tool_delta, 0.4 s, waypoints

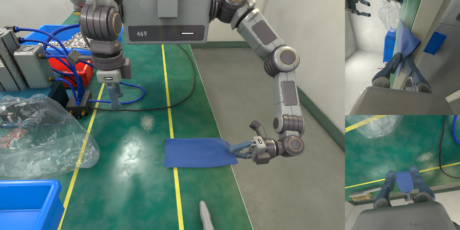R -134 310 413, 0 100 0, -7 0 100, 29. L 192 493 394, -99 7 -8, 7 100 0, 2. Base. Camera 494, 1 66 75, 100 -2 0

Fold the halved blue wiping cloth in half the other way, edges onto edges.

R500500500500500500500 L499473507468501499498 B500500500
